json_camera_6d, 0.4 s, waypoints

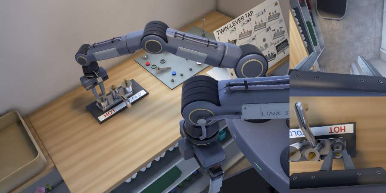R -204 -12 1286, 14 69 71, -80 50 -33, 25. L 130 161 652, 14 69 71, 35 64 -69, 110. Base. Camera 974, -14 -69 -71
{"right": {"position": [-0.204, -0.012, 1.286], "rotation": [0.586, 0.519, -0.622, -0.798, 0.504, -0.331], "gripper": 0.025}, "left": {"position": [0.130, 0.161, 0.652], "rotation": [0.926, -0.345, 0.150, 0.349, 0.635, -0.689], "gripper": 0.110}, "base": [0.000, 0.000, 0.000]}

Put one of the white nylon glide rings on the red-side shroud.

{"right": {"position": [-0.202, 0.001, 1.299], "rotation": [0.587, 0.522, -0.620, -0.798, 0.502, -0.333], "gripper": 0.021}, "left": {"position": [0.130, 0.161, 0.652], "rotation": [0.926, -0.345, 0.151, 0.349, 0.636, -0.689], "gripper": 0.110}, "base": [0.000, 0.000, 0.001]}
